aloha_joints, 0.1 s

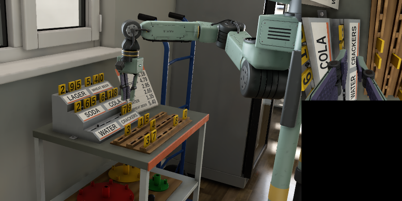R joints 54 103 -88 101 -77 89 -54, 734 -29 115, 0 0 -100, -99 -17 0, 16. Torso joints 617. Base. Camera -98 968 485, 57 -77 -28, -80 -60 5
[0.951, 1.794, -1.539, 1.755, -1.348, 1.558, -0.935, 0.13, 0.617, 0.000, 0.000, 0.000]

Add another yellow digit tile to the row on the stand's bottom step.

[1.045, 1.806, -1.508, 1.941, -1.327, 1.543, -0.841, 0.13, 0.617, 0.000, 0.000, 0.000]
